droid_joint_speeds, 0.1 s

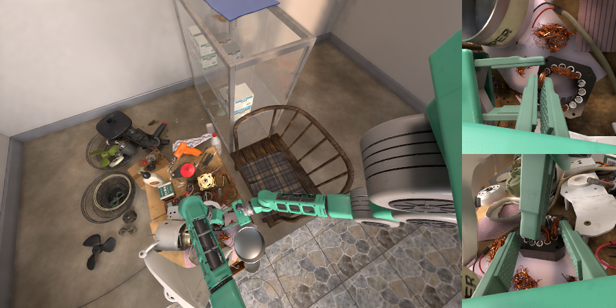R joints -11 -49 25 74 129 -44 57, 277 -50 35, 68 68 -28, 71 -70 0, 58. L joints -37 -2 43 35 60 -125 12, 266 -48 37, -50 2 -87, 81 38 -45, 7. Torso joints 188. Base. Camera 224 -56 858, 16 -38 -91, -92 -39 0

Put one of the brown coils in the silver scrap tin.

[0.00, 0.00, 0.00, 0.00, 0.00, 0.00, 0.00, 0.44, 0.00, 0.00, 0.00, 0.00, 0.00, 0.00, 0.00, 1.00, 0.000, 0.000, 0.000, 0.00]
